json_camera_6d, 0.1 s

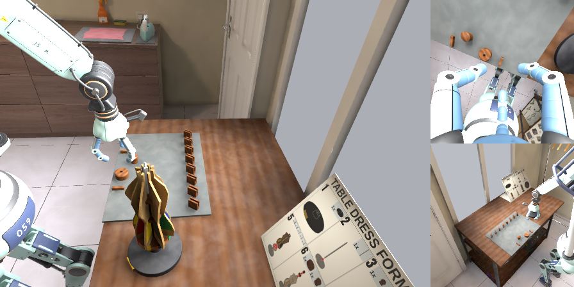R -293 29 807, -5 70 71, -2 71 -70, 61, tips 0 -39 146, 34 19 147, -33 20 147. Base. Camera 717, 7 -79 -61
{"arm": {"position": [-0.293, 0.029, 0.807], "rotation": [0.998, 0.050, 0.026, -0.017, 0.711, -0.703], "gripper": 0.061, "thumb": [0.000, -0.039, 0.146], "index": [0.034, 0.019, 0.147], "middle": [-0.033, 0.020, 0.147]}, "base": [0.000, 0.000, 0.000]}

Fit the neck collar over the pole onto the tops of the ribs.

{"arm": {"position": [-0.309, 0.045, 0.853], "rotation": [0.984, -0.068, 0.164, 0.165, 0.681, -0.714], "gripper": 0.062, "thumb": [0.000, -0.039, 0.146], "index": [0.034, 0.019, 0.146], "middle": [-0.033, 0.020, 0.147]}, "base": [0.000, 0.000, 0.000]}
